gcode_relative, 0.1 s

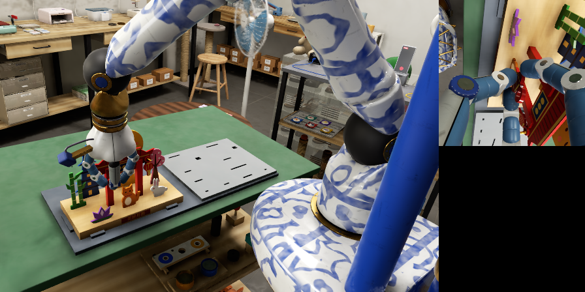R 393 341 906, 19 -7 -98, 94 -28 20, 13, tips 0 -3 145, 17 8 146, -19 10 146. Base. Camera -202 575 1334, 67 -57 -47, -61 -79 9

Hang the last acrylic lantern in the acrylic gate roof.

G91 G1 X7.1 Y3.1 Z-3.4 A0.0 B0.0 C0.0 S0.1
